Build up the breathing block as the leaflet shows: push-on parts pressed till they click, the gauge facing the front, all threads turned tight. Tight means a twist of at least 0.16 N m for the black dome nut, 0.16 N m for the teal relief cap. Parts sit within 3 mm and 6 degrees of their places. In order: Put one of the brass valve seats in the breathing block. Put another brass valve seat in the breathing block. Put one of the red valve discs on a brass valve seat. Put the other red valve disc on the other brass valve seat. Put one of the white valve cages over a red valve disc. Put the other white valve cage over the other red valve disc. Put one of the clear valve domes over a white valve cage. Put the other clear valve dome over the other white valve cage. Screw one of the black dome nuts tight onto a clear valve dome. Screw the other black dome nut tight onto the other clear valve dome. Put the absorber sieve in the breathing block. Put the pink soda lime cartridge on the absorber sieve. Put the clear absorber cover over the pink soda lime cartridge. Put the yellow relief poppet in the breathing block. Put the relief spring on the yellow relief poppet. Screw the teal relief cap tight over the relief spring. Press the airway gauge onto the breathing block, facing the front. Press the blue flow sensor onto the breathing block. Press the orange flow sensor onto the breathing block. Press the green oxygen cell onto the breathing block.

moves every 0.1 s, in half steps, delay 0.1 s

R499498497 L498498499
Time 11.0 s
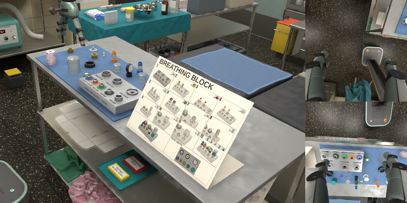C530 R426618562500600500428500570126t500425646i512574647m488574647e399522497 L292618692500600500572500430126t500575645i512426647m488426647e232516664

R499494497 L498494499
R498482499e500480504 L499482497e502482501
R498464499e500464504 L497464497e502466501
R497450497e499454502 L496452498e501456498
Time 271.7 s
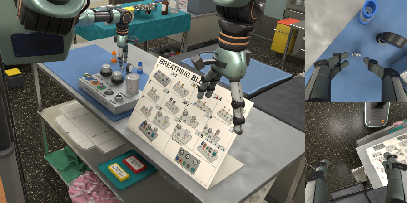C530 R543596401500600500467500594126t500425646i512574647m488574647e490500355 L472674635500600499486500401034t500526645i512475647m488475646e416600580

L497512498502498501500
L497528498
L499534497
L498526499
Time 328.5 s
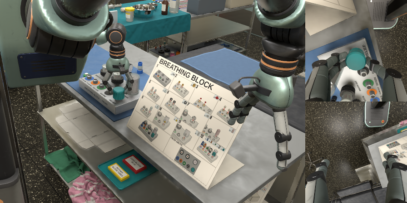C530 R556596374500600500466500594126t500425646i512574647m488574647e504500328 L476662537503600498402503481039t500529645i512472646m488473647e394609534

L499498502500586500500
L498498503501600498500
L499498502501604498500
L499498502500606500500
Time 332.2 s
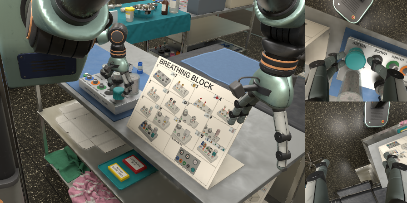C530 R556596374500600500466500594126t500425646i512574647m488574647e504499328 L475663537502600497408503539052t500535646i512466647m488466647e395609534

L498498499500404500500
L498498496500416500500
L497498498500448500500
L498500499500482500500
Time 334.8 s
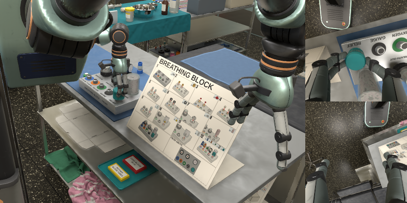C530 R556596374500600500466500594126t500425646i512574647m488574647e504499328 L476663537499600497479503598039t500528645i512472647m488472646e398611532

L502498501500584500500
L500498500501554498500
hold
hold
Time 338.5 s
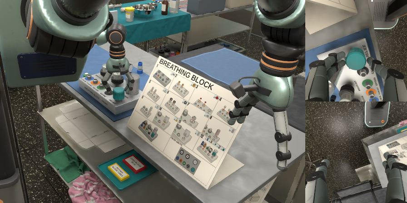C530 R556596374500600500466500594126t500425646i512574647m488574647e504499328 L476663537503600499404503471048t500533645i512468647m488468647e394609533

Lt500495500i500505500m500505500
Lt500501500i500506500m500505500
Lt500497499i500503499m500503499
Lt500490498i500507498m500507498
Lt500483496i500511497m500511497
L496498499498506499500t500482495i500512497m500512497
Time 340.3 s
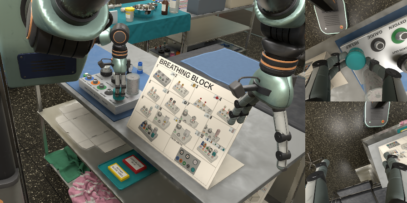C530 R556596374500600500466500594126t500425646i512574647m488574647e504499328 L476663537498600497498503600039t500529645i512472647m488473647e398612532

L500498500501552498500
hold
hold
L499498502500500500500
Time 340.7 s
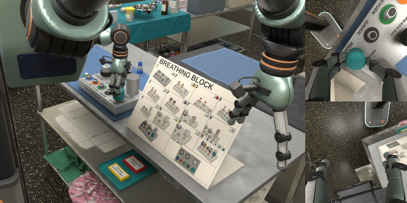C530 R556596374500600500466500594126t500425646i512574647m488574647e504499328 L476663537497600498529503596039t500529645i512472647m488473647e399613531

Lt500488497i500511498m500510498
Lt500496499i500504499m500503499
Lt500501500i500499500m500499500
Lt500502500i500498500m500498500
Lt500503500i500497500m500497500
Lt500504500i500496500m500496500
Lt500504500
Lt500505500i500498500m500498500
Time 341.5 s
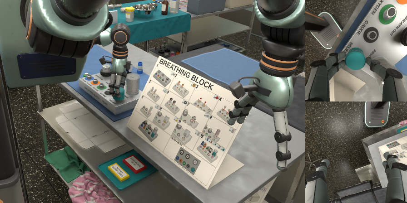C530 R556596374500600500466500594126t500425646i512574647m488574647e504499328 L476663537497600498529503596048t500532645i512467647m488467647e399613531

hold
Lt500504500
L500500500500494500500
L500500500500468500500t500503500
L499498502499438502500
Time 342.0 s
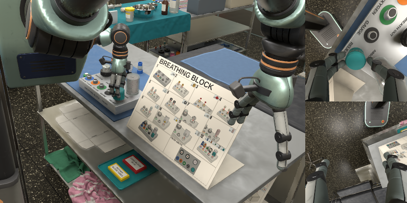C530 R556596374500600500466500594126t500425646i512574647m488574647e504499329 L476663537498600498520502598052t500536645i512467647m488467647e399613531

L494498501499414502500t500499500m500499500
L494498498500400500500
L494498498500396500500
L496498499498394499500
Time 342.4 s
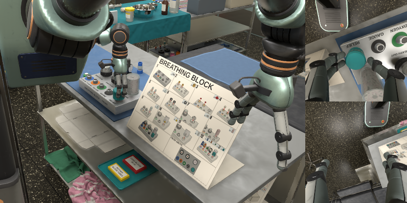C530 R556596374500600500466500594126t500425646i512574647m488574647e504500328 L476663537499600497453503588052t500536645i512467647m488466647e397611533

L496500499498394499500
L497500498500392500500
L497500498500392500500
L500498497500394500500
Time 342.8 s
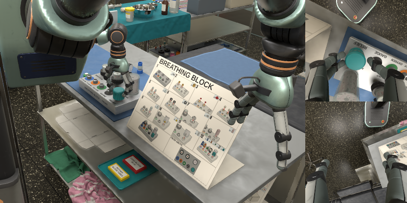C530 R556596374500600500466500594126t500425646i512574647m488574647e504499328 L475663537502600497405503530052t500535645i512467647m488466647e395609534

L498498499500402500500
L498498499500416500500
L497498498500450500500
L497498498500482500500
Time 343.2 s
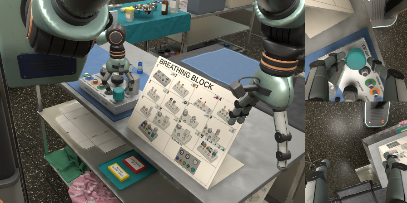C530 R556596374500600500466500594126t500425646i512574647m488574647e504499328 L476663537503600499404503473052t500535645i512467647m488466647e394609533

hold
hold
Lt500496500i500505500m500504500
Lt500495500m500505500
Lt500495500i500505500m500505500
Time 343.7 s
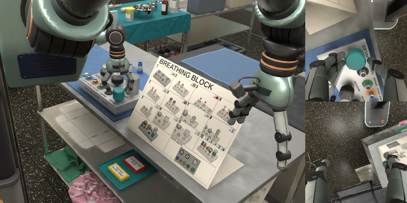C530 R556596374500600500466500594126t500425646i512574647m488574647e504499328 L475663536503600499404503471048t500534645i512468647m488468647e394609533

Lt500495500i500506500m500505500
Lt500495500i500506500m500502500
Lt500495499i500505499m500504499
Lt500489497i500509497m500509498
Lt500483495i500513496m500513497
L497500500500506500500t500484495m500513497
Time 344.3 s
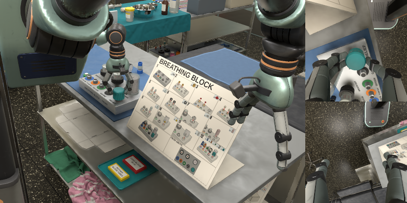C530 R556596374500600500466500594126t500425646i512574647m488574647e504500328 L476663536503600499404503471040t500529645i512472647m488472647e394609533

L499498502500532500500t500483495i500514496m500514496
L499498502500562500500
L499498502501586498500
L498498503501602498500
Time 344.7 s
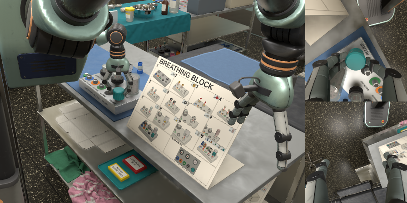C530 R556596374500600500466500594126t500425646i512574647m488574647e504500328 L475663537503600498401503511039t500529645i512473647m488472646e395609534

L499498504500606500500
L500498503500608500500
L500498503500606500500
L500498503500604500500
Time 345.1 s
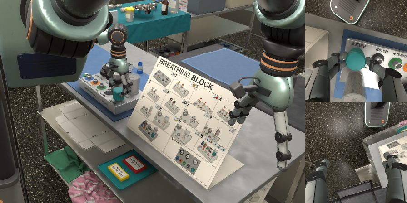C530 R556596374500600500466500594126t500425646i512574647m488574647e504499328 L475663537500600496437503577039t500529645i512473647m488472646e396610533

L502498501500606500500
L502498501501604498500
L502498501501596498500
L502498501500584500500
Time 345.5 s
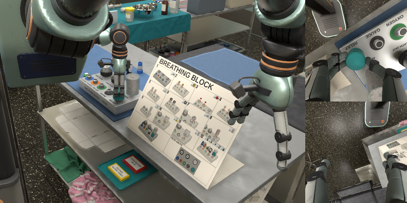C530 R556596374500600500466500594126t500425646i512574647m488574647e504499328 L476663537498600497498503600039t500529645i512473647m488472646e398612532

L502498501500552500500
hold
hold
hold
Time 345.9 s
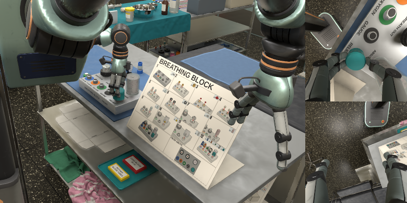C530 R556596374500600500466500594126t500425646i512574647m488574647e504499328 L476663537497600498529503596041t500530645i512472647m488471647e399613530

Lt500492498i500507499m500507499
Lt500501500i500501500m500501500
Lt500502500i500499500m500499500
Lt500503500i500498500m500498500
Lt500503500i500497500m500497500
Lt500504500i500497500m500497500
hold
Lt500504500
hold
Lt500503500
L500498500500484500500t500503500
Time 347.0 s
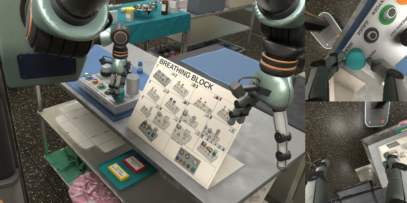C530 R556596374500600500466500594126t500425646i512574647m488574647e504499329 L476663537497600498529503596049t500534645i512468647m488467647e399613530

L500498500500452500500
L497500500498422499500t500501500i500499500
L496500499498406499500t500499500m500499500
L494498498500396500500
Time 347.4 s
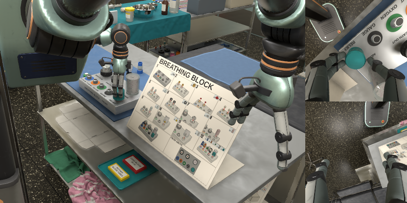C530 R557596374500600500466500594126t500425646i512574647m488574647e504500328 L476663537499600497489503599052t500536645i512467647m488467647e397611532

L496498499500396500500
L496498499500394500500
L497498498498394499500
L497500498498392499500
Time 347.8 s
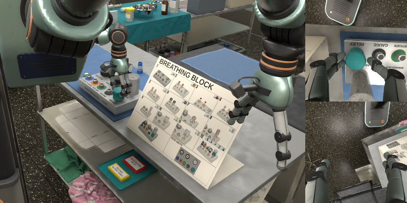C530 R556596374500600500466500594126t500425646i512574647m488574647e504499328 L476663537501600497423503564051t500535645i512467647m488467647e395609534

L497500498500394500500
L497498498500398500500
L498498499500406500500
L498498499500430500500
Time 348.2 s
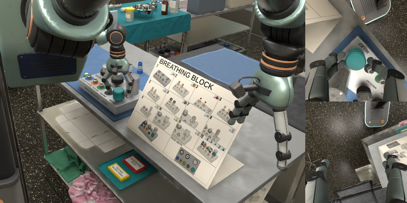C530 R556596374500600500466500594126t500425646i512574647m488574647e504499328 L475663537503600498400503494051t500535645i512467647m488466647e394609533

L498498499500468500500
hold
hold
Lt500496500i500505500m500504500
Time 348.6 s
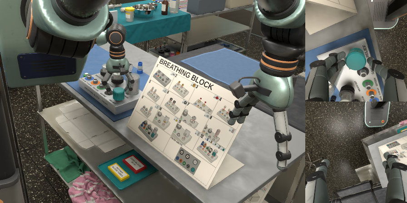C530 R556596374500600500466500594126t500425646i512574647m488574647e504499328 L476663537503600499404503472051t500535645i512467647m488466647e394609533

Lt500495500m500505500
Li500506500m500505500
Lt500495500i500506500m500505500
Lt500495500i500501500m500505500
Lt500495499i500505499m500504499
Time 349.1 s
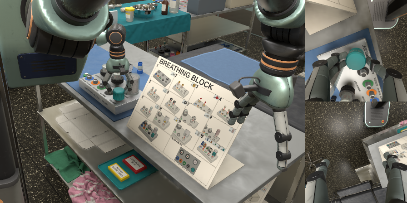C530 R556596374500600500466500594126t500425646i512574647m488574647e504499328 L476663537503600499404503472041t500530645i512472647m488472647e394609533

Lt500489497i500510497m500509498
Lt500484495i500514496m500513496
L497500500500504500500
L497498500500532500500t500483495i500514496m500514496
L497498500500562500500
L499498502500588500500
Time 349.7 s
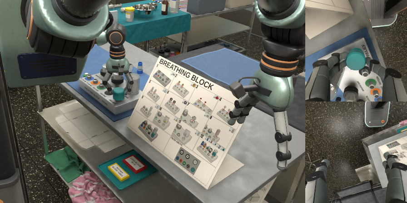C530 R557596374500600500466500594126t500425646i512574647m488574647e504500328 L476663537503600498400503494039t500529645i512473647m488472646e394609533

L499498502500600500500
L499498502500606500500
L499498502500606500500
L500498503500608500500
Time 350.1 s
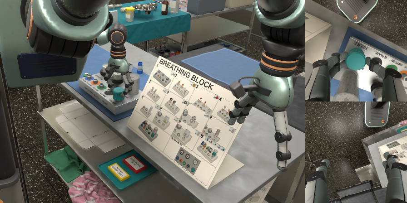C530 R556596374500600500466500594126t500425646i512574647m488574647e504500328 L476663537501600497423503564039t500529645i512473647m488472646e396610533

L500498503500606500500
L500498503500604500500
L502498501500604500500
L502498501501600498500
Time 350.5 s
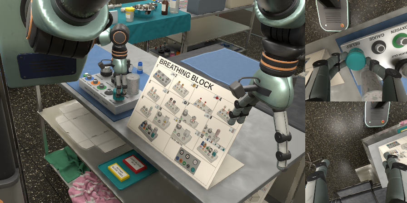C530 R556596374500600500466500594126t500425646i512574647m488574647e504499328 L476663537498600497488503599039t500529645i512473647m488472646e398612531

L502498501500586497500
L502498501500550500500
L502498501500520500500
hold
